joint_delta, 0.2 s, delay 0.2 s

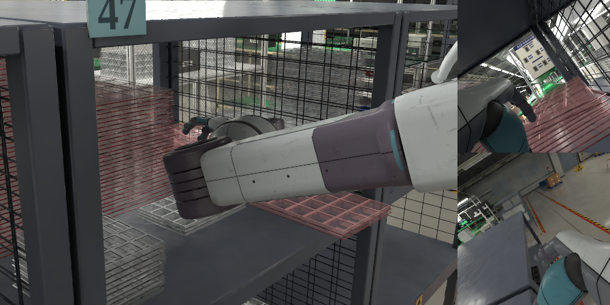R joints 40 144 31 141 -79 100 10, 440 -339 1434, 80 -29 -52, -39 -91 -9, 119, tips 21 -14 152, 30 130 154, 6 130 155. L joints 95 7 -88 79 -8 -68 90, 914 -204 931, 63 -4 -77, -77 4 -63, 112, tips 17 12 152, 26 -95 155, 6 -147 152. Torso joints 448. Camera -20 819 1363, 61 -73 -30, -76 -65 2

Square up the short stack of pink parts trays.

R499500500500500500501500 L505503497509510493498498t500500500i501505500
